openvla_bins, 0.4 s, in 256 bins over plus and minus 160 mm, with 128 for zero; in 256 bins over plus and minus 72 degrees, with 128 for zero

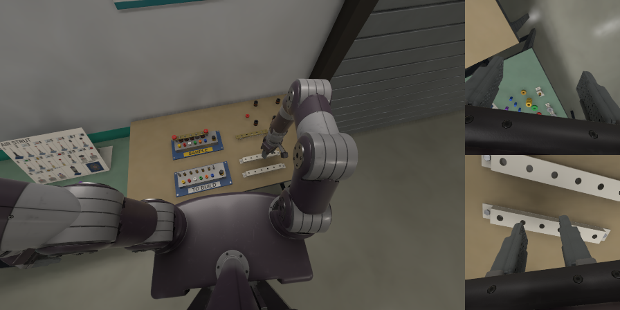R 187 -7 881, -1 47 88, -79 53 -30, 42. L -492 254 496, 1 46 89, -37 83 -43, 94. Base. Camera 867, 0 -46 -89

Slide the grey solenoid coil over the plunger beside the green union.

219 99 148 128 99 72 114 128 128 128 128 128 128 255 128 128 128
